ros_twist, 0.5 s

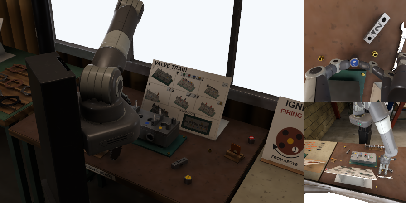R 293 524 35, 0 0 -100, 86 51 0, 22, tips 0 -26 158, 30 118 163, 0 19 160, -30 118 163. Base. Camera -316 -1042 1078, 41 76 -51, 88 -47 0

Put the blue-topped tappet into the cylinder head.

twist: {linear: {x: -0.009, y: -0.089, z: 0.176}, angular: {x: 0.00, y: 0.00, z: 0.00}}
gripper: {position: 0.007}
thumb: {thumb_x: 0.000, thumb_y: 0.003, thumb_z: -0.001}
index: {index_x: 0.000, index_y: -0.025, index_z: 0.016}
middle: {middle_x: 0.000, middle_y: -0.007, middle_z: -0.003}
ring: {ring_x: 0.000, ring_y: -0.025, ring_z: 0.016}
cmd_vel: {linear: {x: 0.000, y: 0.000}, angular: {z: 0.000}}
